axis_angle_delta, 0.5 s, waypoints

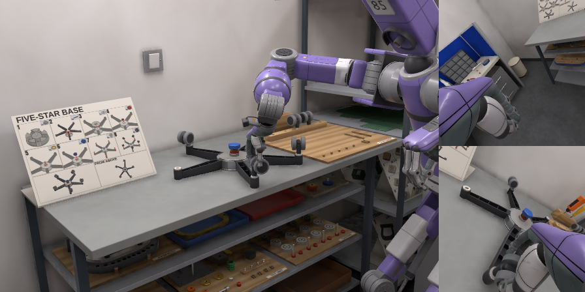R 465 -279 88, -2 3 -100, -5 -100 -3, 43, tips 15 17 124, 25 75 126, 7 75 126, -10 43 56. L 380 338 222, 0 0 -100, -97 24 0, 0, tips 14 -41 123, 22 -50 125, 4 -50 125, -13 -51 122. Base. Camera 1054 1043 582, -32 -90 -29, -94 34 -4

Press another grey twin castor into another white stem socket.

right position: 0.4 0.0 0.0; rotation: 0.21 0.00 -0.98 1.5; gripper: 2.9; thumb: 0.8 4.2 -1.5; index: -0.4 -2.2 -0.6; middle: -0.1 -2.2 -0.8; ring: 0.0 0.0 0.0
left position: 0.0 0.0 0.0; thumb: 0.1 -0.2 -0.1; index: 0.0 0.3 -0.1; middle: 0.0 0.1 -0.1; ring: 0.0 0.0 0.0
